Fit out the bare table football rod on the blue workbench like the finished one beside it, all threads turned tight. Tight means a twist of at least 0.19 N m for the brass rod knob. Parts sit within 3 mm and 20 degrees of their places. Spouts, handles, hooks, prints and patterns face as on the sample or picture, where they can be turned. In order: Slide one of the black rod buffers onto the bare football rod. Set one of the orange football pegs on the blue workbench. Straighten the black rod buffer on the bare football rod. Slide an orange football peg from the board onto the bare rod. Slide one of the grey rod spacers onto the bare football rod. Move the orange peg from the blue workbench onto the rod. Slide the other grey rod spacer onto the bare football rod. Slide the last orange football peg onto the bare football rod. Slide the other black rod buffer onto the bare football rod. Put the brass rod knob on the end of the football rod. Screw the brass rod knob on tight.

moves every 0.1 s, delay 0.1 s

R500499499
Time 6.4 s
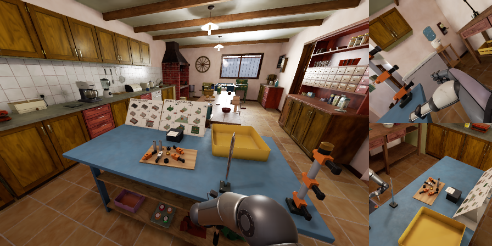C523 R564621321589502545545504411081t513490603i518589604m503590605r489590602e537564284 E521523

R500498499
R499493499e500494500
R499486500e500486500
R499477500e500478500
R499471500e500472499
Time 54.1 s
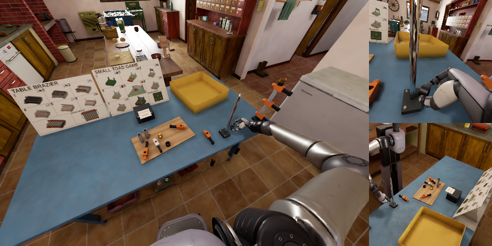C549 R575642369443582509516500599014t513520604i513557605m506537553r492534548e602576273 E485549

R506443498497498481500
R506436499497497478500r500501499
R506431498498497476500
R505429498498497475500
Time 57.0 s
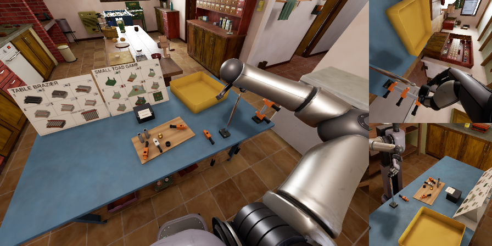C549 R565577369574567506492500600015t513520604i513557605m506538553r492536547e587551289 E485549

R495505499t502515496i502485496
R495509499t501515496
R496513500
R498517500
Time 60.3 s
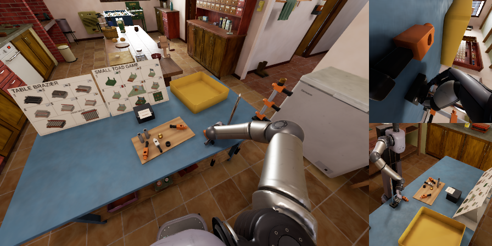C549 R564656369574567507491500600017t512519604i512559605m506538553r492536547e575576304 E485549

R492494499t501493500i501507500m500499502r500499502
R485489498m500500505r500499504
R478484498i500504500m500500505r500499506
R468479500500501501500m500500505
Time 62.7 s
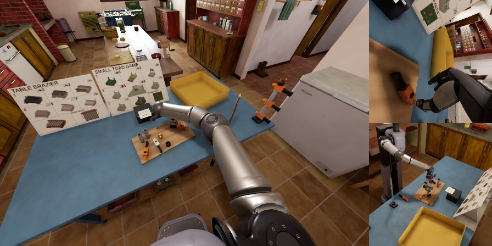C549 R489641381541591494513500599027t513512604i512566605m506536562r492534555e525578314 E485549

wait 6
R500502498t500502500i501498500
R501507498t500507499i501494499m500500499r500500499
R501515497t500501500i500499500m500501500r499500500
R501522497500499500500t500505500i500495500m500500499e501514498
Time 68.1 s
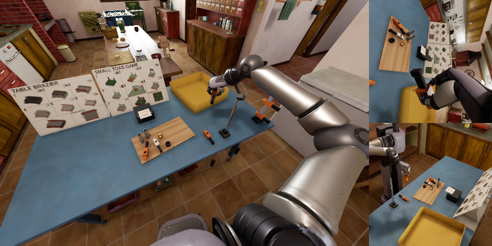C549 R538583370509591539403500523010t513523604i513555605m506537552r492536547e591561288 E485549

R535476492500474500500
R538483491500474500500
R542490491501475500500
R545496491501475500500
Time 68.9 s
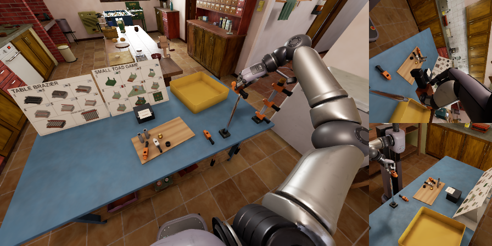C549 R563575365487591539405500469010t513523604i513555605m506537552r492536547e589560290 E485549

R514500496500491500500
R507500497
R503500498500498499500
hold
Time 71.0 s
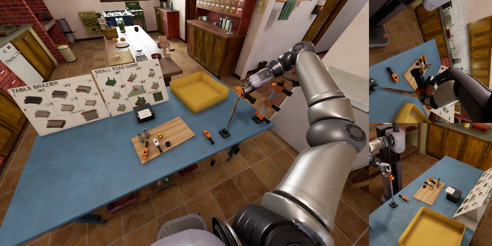C549 R568582365483591537409500458011t514523604i513555605m506537552r492536547e589562291 E485549

R499535498
R499543498
R500550498
R500554498
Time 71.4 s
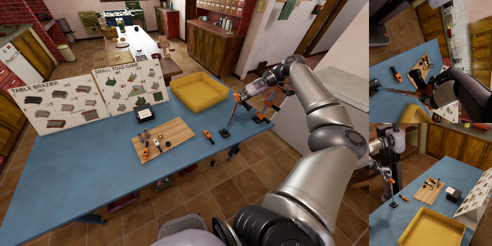C549 R568594364483591537409500458011t513523604i513555605m506537552r492536547e592566288 E485549

R500557498
R500557498e504519498
R500558498
R500558498
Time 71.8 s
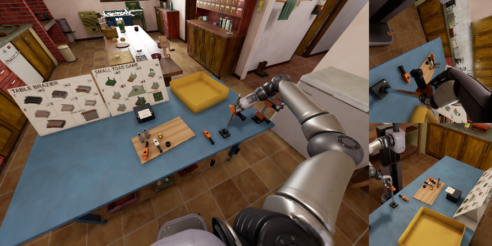C549 R568613364483591537409500458011t513523604i513555605m506537552r492536547e593572287 E485549

R500558498
R500557498
R500556498
R500553498
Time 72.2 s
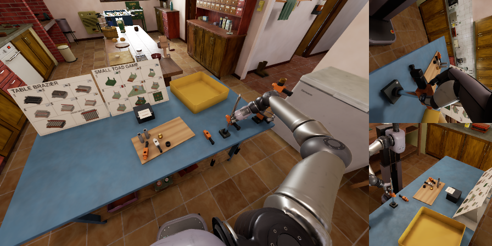C549 R568632364483591537409499458011t513523604i513555605m506537552r492536547e592577289 E485549

R499546498
R500537498
R500524499
R500514499
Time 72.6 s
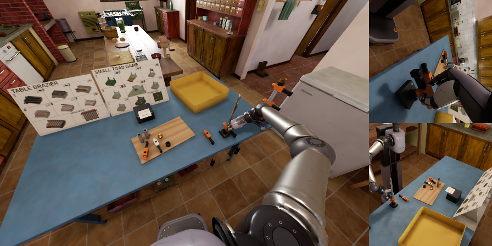C549 R568647364483591537409499458011t513523604i513555605m506537552r492536547e589581292 E485549

hold
R500502498
hold
R500500498
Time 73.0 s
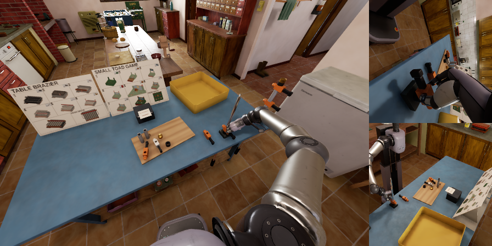C549 R568650364483591537409500458011t512523604i513555605m506537552r492536547e589582292 E485549

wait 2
Rt501505499i501494499
R500500499500499500500t501500500i500499500
Rt500498500i500501500
R500499498t500497500i500503500
R500497496t500496500i500504500
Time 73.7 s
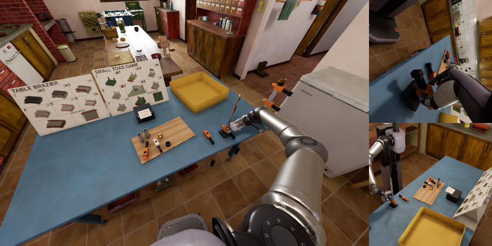C549 R568650364482591537409500458014t512520604i512557605m506537552r492536547e588582293 E485549

R502494492t500493500i500508500m500499502r500499502
R504489487i500507500m500499506r500499504
R505484481500501499500i500505500m500499507r500499504
R502481476499504499500r500499505
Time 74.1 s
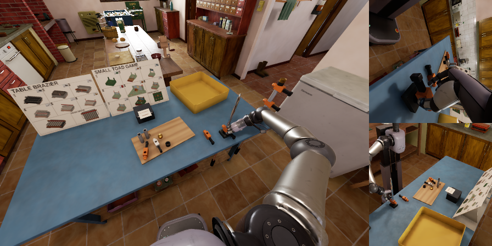C549 R570647361483591537409500458024t512514604i512565606m506536558r492535550e592580288 E485549

R497479473497507499500t501499500m499500504r500499505
R486480473496511499500
R475481475494515498500
R465483481492519498500m500501501r500500501
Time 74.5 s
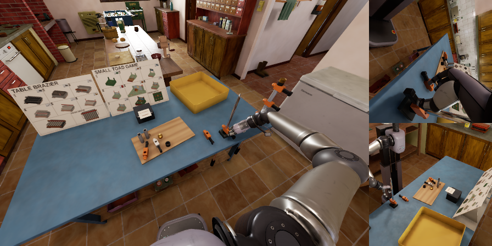C549 R567641353488593535405500468025t513513604i512565606m505536561r492534555e599577278 E485549

R459485487491521498500
R455486495491522499500m500500501
R453486502490522499500
R452486507490523500500
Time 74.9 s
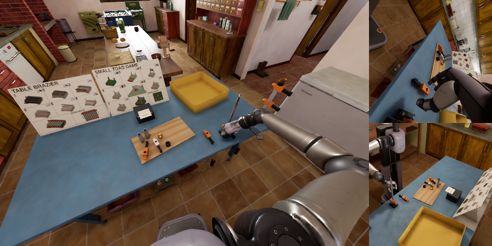C549 R554637350498596527400500492025t513513604i512565606m505536562r492534555e601576275 E485549

R451487509490523501500
R451488509491523502500
R451490508491523502500e487498523
R451491508491523502500e486498524
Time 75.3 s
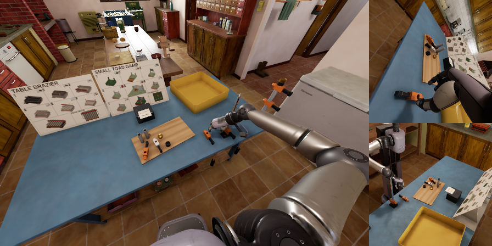C549 R538633352503599516402500517025t513513604i512565606m505536563r492534555e597574282 E485549

R451492507490523503500e484498524
R451492507490523504500
R451492506491523505500
R451492506492523505500
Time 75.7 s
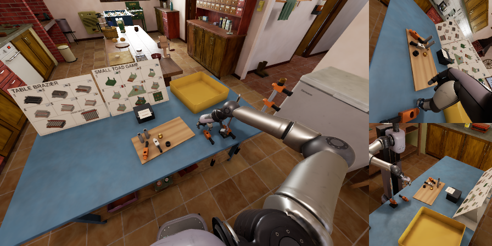C549 R522631354502600504409500542025t513513604i512565606m505536563r492534555e591573290 E485549

R451492506492523505500
R451492506492523506500
R452492506492523506500
R452493505493523507500e473495522
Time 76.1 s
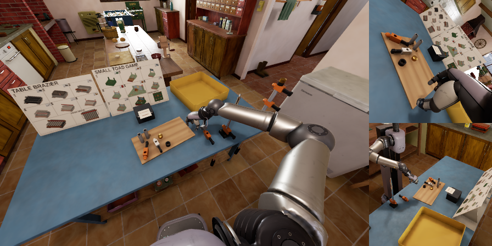C549 R507628356496600495423500564025t513513604i512565606m505536563r492534555e583570298 E485549

R452493505493523507500
R452493505494523508500
R452492505494523508500
R452492505495523509500
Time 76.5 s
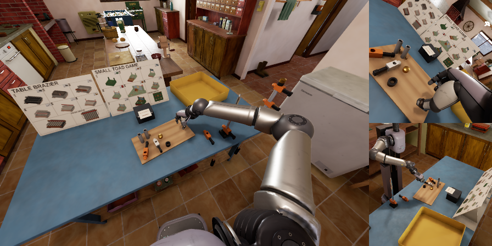C549 R491626358486598490442500581025t513513604i512565606m505536563r492534555e573568305 E485549

R452492505495523509500
R452493504496523509500e467501515
R453494504497523509500
R454498503497523510500
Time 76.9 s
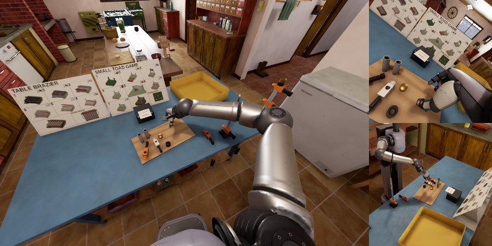C549 R475624360474596490465500594025t513513604i512565606m505536563r492534555e562568310 E485549

R455502502498523510500
R455509499498523510500
R457514497499522510500
R461518496500521510500
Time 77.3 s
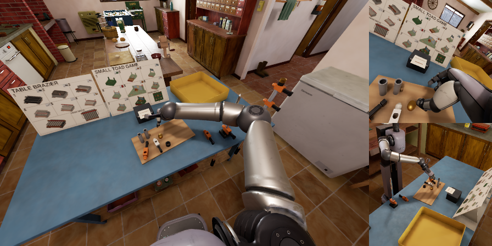C549 R460626361462592495490501599025t513513604i512565606m505536563r492534555e550570314 E485549

R467518496500518509500
R476515496500514506500
R484511496500509504500
R491506498501506502500
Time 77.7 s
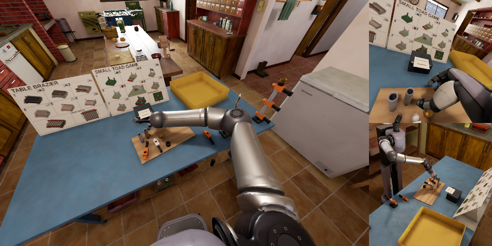C549 R451631360454589503507501600025t513513604i512565606m505536563r492534555e541574315 E485549

R495503498
hold
hold
hold
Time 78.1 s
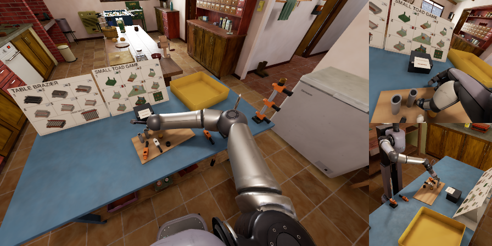C549 R450632360454589505510500600025t513513604i512565606m505536563r492534555e539575315 E485549

R497503499t500504500i500496500
R495507499i501495499m500500499e498509499
R492514500t500503500i500497500m500501500e494513499
R490520500t500503500i500496500e489515499
R489525500t500499500i500501500
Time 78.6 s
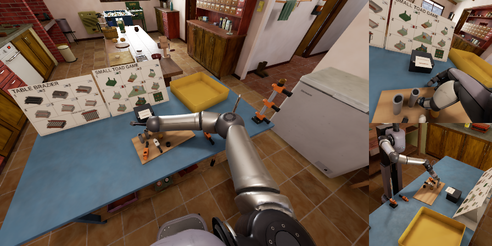C549 R448637360454589504510500600019t513517604i513561605m505537562r492534555e537579315 E485549

R488525500t499500500i500501500
R489523500i500501500
R491519500t500504500i500496500m500499500
R493513500t501505500i500495500
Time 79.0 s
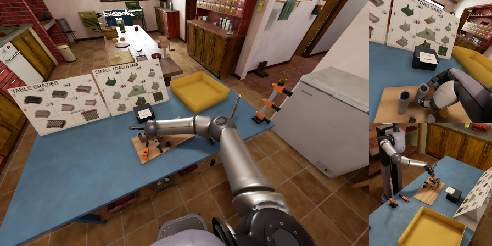C549 R445644361454589505510500600019t512518605i513561605m505537562r492534555e532583314 E485549

R496509499t500505500i499495500
Rt500505500i500495500
R499502499t500504500i500495500
Rt500504500i500494500
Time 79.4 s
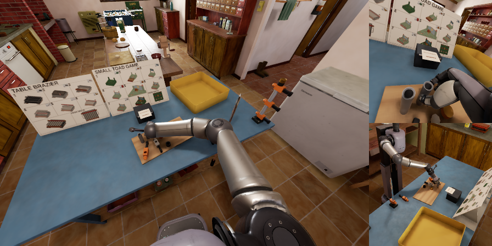C549 R444647361454589505510500600010t513523605i513555606m505536562r492534555e531585314 E485549

Rt500501499i500497499
Rt500506498i501494498m500500499r500500499
Rt501511497i502491497m500500497r500500497
Rt501512497i502490497
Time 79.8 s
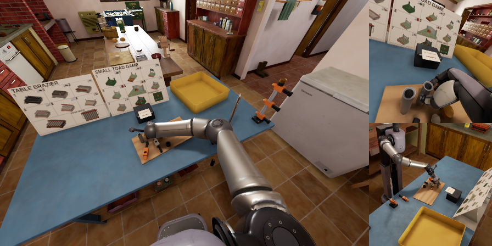C549 R443647361454589505510500600008t513524604i513553605m505536561r492534554e530585314 E485549

Ri501490497m500500497r500500498
Ri501489497m500500497r500500498
Rr500500498
R499497499m500500497r500500498
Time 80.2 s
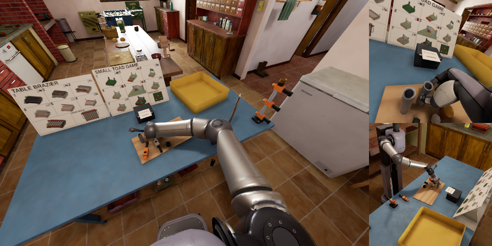C549 R443647361454589505510500600008t513524604i513553605m505536557r492534551e530585314 E485549

R499493499
R501486499500501501500m500500497r500500498
R505478499500502501500
R513470499500504500500
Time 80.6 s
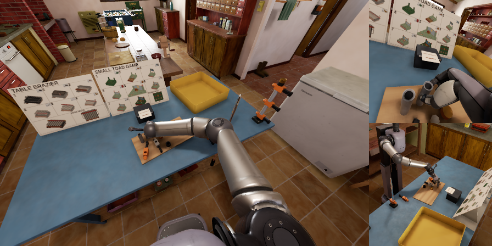C549 R444643361453588505510500599008t513524604i513553605m505536554r492534549e532583314 E485549

R523464500500506500500m500501499r500501498
R534460501500509500500
R545458502500512500500e539480500
R552458502500515500500
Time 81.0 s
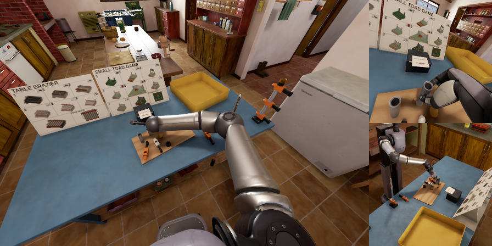C549 R454631361454588509519500598008t513524604i513553605m505537553r492535547e541576315 E485549

R556458501500516500500m500501499r500501500
R557458501500516500500
R557459501500516499500
R557459502500517499500
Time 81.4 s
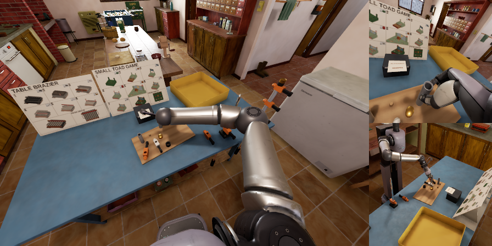C549 R472618363456588518537500593009t513524604i513553605m505538552r492536547e555569313 E485549

R557459502500517500500e538484485
R557458502500517500500e537486483
R557458502499516500500e535488482
R557458502499516499500
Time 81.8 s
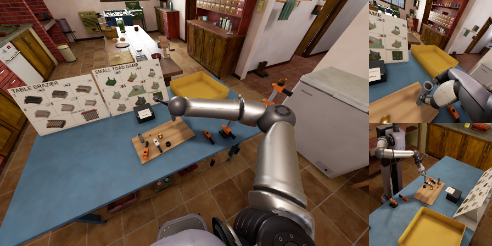C549 R491604364460588525554500584009t513524604i513553605m505538552r492536547e568563307 E485549

R557459502500516499500
R556459502500517499500
R556459502500517500500
R556459502500517500500
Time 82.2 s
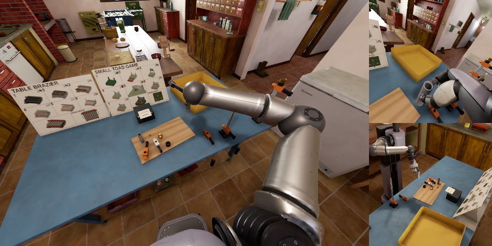C549 R510591365466588532569500573009t513524604i513553605m505538552r492536547e577559301 E485549

R557459502500516500500e522495481
R557459502500516500500e519497483
R556459502500516500500
R556460502500517499500
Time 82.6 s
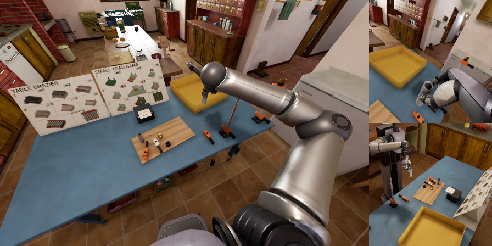C549 R530578367472588538581500559009t513524604i513553605m505538552r492536547e584558295 E485549

R556463502500517499500
R557469502500516500500
R557476503500515500500
R554485503500514500500
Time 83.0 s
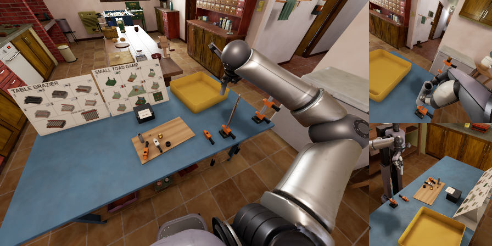C549 R549567368479588542590501543009t513524604i513553605m505538552r492536547e588556290 E485549

R549493502500513499500
R540498501500511499500
R529500501500508499500
R518501501
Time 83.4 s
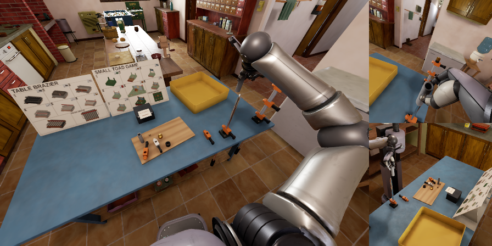C549 R564566369485588544595500531009t513524604i513553605m505538552r492536547e591557287 E485549

R509500500
R503500500500501500500
hold
R499499499
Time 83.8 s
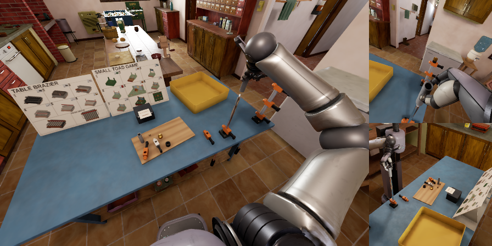C549 R566566369486588545596500529009t513524604i513553605m505538552r492536547e591558287 E485549

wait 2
R499501499
R499503499
R500509500e502507500
R500513500
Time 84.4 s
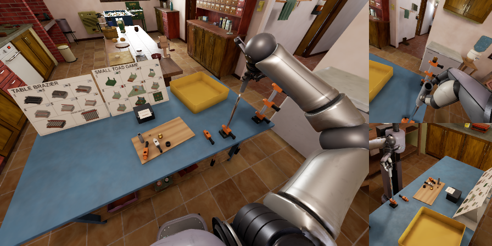C549 R566567369486588545596500529009t513524604i513553605m505538552r492536547e591558287 E485549

R499517500
R499520499
R498524499
R499529499
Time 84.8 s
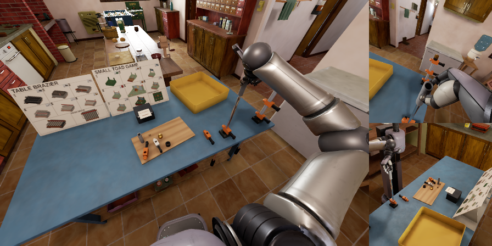C549 R566574369486588545596500529009t513524604i513553605m505538552r492536547e593561286 E485549

R499537499
R499545499
R499553499
R498556499
